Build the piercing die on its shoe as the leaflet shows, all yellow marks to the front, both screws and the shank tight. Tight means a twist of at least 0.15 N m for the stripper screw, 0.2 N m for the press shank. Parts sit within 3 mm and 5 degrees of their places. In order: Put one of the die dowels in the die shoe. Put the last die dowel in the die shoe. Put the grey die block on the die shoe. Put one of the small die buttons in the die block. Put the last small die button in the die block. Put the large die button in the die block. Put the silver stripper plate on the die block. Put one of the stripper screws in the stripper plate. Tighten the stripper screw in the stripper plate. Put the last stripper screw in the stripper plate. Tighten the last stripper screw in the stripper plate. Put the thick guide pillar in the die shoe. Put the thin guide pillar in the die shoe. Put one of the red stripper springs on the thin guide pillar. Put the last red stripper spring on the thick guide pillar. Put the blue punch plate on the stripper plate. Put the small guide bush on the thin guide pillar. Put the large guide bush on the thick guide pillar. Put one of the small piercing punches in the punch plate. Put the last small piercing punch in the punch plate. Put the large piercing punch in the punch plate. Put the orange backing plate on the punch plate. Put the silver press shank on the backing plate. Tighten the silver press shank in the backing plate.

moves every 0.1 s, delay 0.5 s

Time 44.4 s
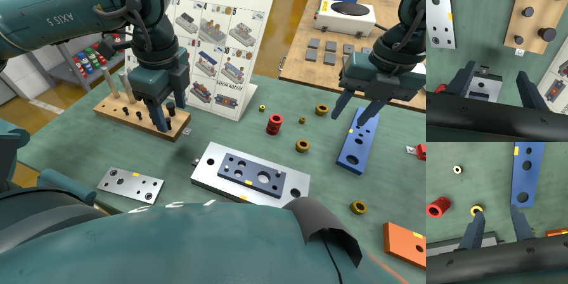C552 R570578327500600499591500459033e606528266 L472574327500600500539500592066e397536318 E524552

R498510506 L500500500500500500500
hold
hold
R501501500
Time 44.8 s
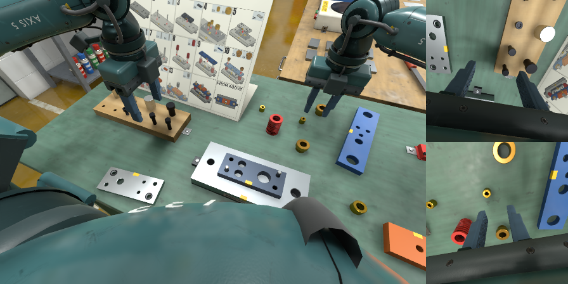C552 R564589343500600499591500459032e594534276 L460577333500600500539500592066e390537311 E524552

R501507501
R501514502
R500515502
R500513500
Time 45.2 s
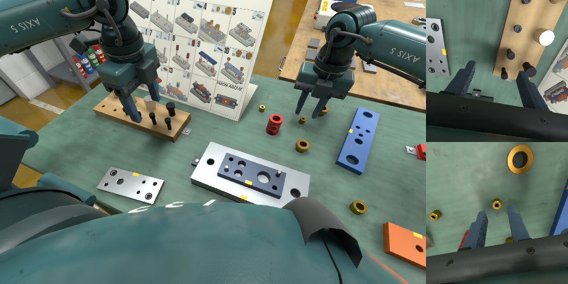C552 R563593345500600500591500459032e593535277 L460578334500600500539500592066e390537311 E524552

R500507500
hold
R500500500
R500500500500500499468
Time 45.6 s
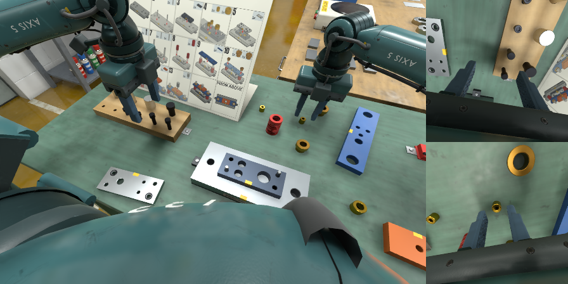C552 R563597346500600500591500459032e593538278 L460578334500600500539500592066e390537311 E524552

hold
hold
hold
hold
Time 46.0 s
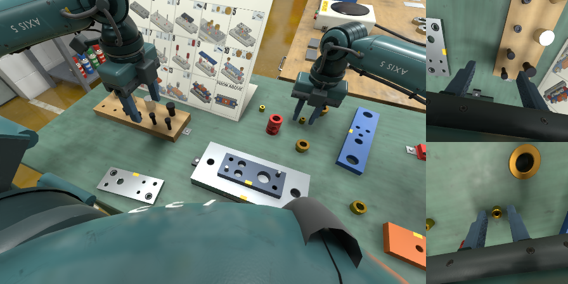C552 R563599346500600500591500459032e593539278 L460578334500600500539500592066e390537311 E524552

hold
hold
hold
R498489498500502500500
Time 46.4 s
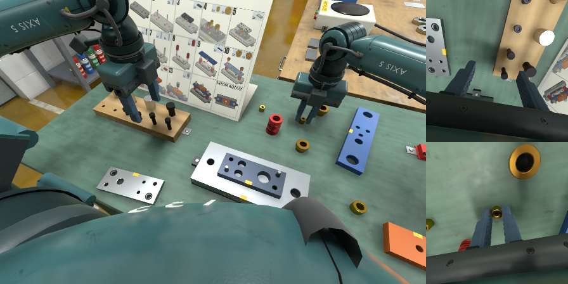C552 R563599346501600500591499459015e592539278 L460578334500600500539500592066e390537312 E524552

R495478495501505501500
R486472487501509501500
R476472477500513500500
R469477470499515500500
R465483467499516500500e503485496
R464488466499516501500 Le500498501
